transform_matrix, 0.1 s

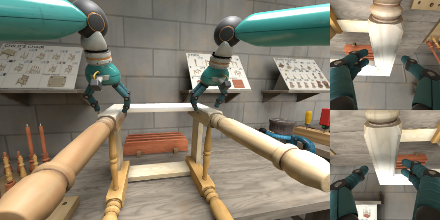R 606 -295 1039, 49 -8 -87, 11 99 -4, 72, tips 0 -45 145, 12 43 146, -12 44 146. L 635 48 1037, 49 -6 -87, 11 99 0, 71, tips 0 45 145, 12 -44 146, -12 -44 147. Base. Head -15 8. Camera 197 -23 1087, 96 -25 -15, -25 -97 0
right matrix: -0.866 0.107 0.489 0.606 0.075 0.994 -0.084 -0.295 -0.495 -0.036 -0.868 1.039; gripper: 0.072; thumb: 0.000 -0.045 0.145; index: 0.012 0.043 0.146; middle: -0.012 0.044 0.146
left matrix: -0.863 0.115 0.492 0.635 0.101 0.993 -0.056 0.048 -0.495 0.002 -0.869 1.037; gripper: 0.071; thumb: 0.000 0.045 0.145; index: 0.012 -0.044 0.146; middle: -0.012 -0.044 0.147
base: 0.000 0.000 0.000
head: -0.257 0.146

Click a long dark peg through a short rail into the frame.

right matrix: -0.867 0.108 0.486 0.598 0.076 0.994 -0.084 -0.294 -0.492 -0.035 -0.870 1.053; thumb: 0.000 -0.045 0.146; index: 0.012 0.044 0.146
left matrix: -0.865 0.115 0.489 0.628 0.101 0.993 -0.055 0.050 -0.492 0.002 -0.870 1.050; gripper: 0.072; index: 0.012 -0.045 0.146
